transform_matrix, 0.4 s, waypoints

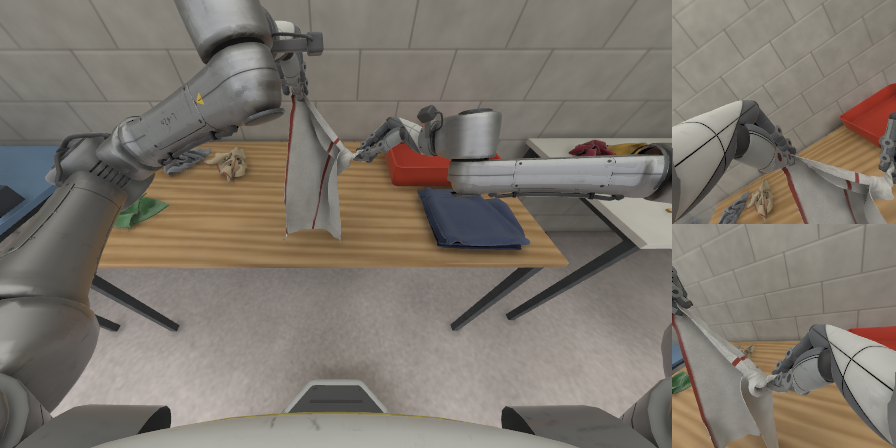R 625 -69 325, 8 76 -65, 99 1 13, 0, tips 18 47 134, 26 55 136, 8 53 136, -11 51 132. L 625 72 463, 44 -10 -89, -89 4 -45, 0, tips 17 -43 135, 25 -53 135, 9 -52 136, -12 -52 131. Base. Head 0 49. Camera 134 -1 622, 66 0 -75, 0 -100 0
right matrix: -0.104 0.992 0.076 0.625 0.654 0.011 0.756 -0.069 0.749 0.129 -0.650 0.325; gripper: 0.000; thumb: 0.018 0.047 0.134; index: 0.026 0.055 0.136; middle: 0.008 0.053 0.136; ring: -0.011 0.051 0.132
left matrix: -0.082 -0.892 0.444 0.625 -0.994 0.043 -0.096 0.072 0.066 -0.449 -0.891 0.463; gripper: 0.000; thumb: 0.017 -0.043 0.135; index: 0.025 -0.053 0.135; middle: 0.009 -0.052 0.136; ring: -0.012 -0.052 0.131
base: 0.000 0.000 0.000
head: 0.001 0.848

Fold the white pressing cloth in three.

right matrix: -0.065 0.998 -0.025 0.632 0.476 0.053 0.878 -0.050 0.877 0.045 -0.478 0.306; thumb: 0.023 0.081 0.116; index: 0.019 0.032 0.125; middle: 0.005 0.041 0.129
left matrix: -0.086 -0.884 0.460 0.631 -0.996 0.066 -0.058 0.052 0.021 -0.463 -0.886 0.478; thumb: 0.022 -0.080 0.116; index: 0.019 -0.033 0.126; middle: 0.005 -0.041 0.130
